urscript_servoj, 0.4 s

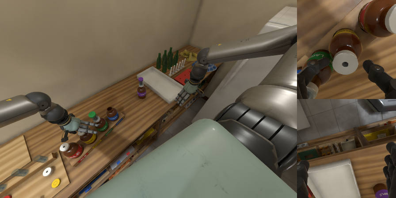R joints -13 110 -14 117 -57 5 29, 361 -503 1097, 0 -1 -100, 0 100 -1, 126, tips 0 -75 145, 23 74 147, 0 74 147, -23 74 147. L joints 94 34 -116 96 -66 1 37, 531 198 1037, 0 0 -100, 40 91 0, 57, tips 0 38 144, 23 -100 132, 0 -37 147, -23 -99 133. Torso joints 940. Base. Camera 119 -41 1660, 52 -32 -79, -52 -85 0
servoj([-0.2298, 1.9255, -0.2433, 2.0438, -0.9933, 0.0898, 0.5009]) # right
rq_move(0) # right
set_thumb([0.000, -0.075, 0.145]) # right
set_index([0.023, 0.074, 0.147]) # right
set_middle([0.000, 0.074, 0.147]) # right
set_ring([-0.023, 0.074, 0.147]) # right
servoj([1.6351, 0.5948, -2.0166, 1.6715, -1.1592, 0.0096, 0.6521]) # left
rq_move(140) # left
set_thumb([0.000, 0.038, 0.144]) # left
set_index([0.023, -0.100, 0.132]) # left
set_middle([0.000, -0.037, 0.147]) # left
set_ring([-0.023, -0.099, 0.133]) # left
set_torso([0.940])
set_base([0.000, 0.000, 0.0000])

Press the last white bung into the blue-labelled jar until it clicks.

servoj([-0.2372, 1.9219, -0.2392, 2.0436, -0.9922, 0.0844, 0.5014]) # right
servoj([1.7188, 0.6773, -2.0344, 1.7494, -1.1880, 0.0459, 0.6474]) # left
rq_move(138) # left
set_index([0.023, -0.103, 0.128]) # left
set_ring([-0.023, -0.103, 0.129]) # left
set_torso([0.943])
set_base([0.000, 0.000, -0.0003])
